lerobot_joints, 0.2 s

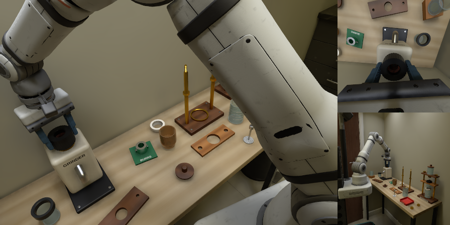R joints -45 34 89 0 57 20, 473 415 200, -1 0 -100, -42 91 0, 58. Torso joints 495. Camera -11 274 608, 72 -24 -65, -37 -92 -7
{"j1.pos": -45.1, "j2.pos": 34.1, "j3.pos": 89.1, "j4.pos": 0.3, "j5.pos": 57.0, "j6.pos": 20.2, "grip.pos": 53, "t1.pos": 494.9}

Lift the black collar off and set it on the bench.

{"j1.pos": -45.1, "j2.pos": 33.8, "j3.pos": 88.9, "j4.pos": 0.2, "j5.pos": 57.1, "j6.pos": -7.2, "grip.pos": 44, "t1.pos": 495.2}
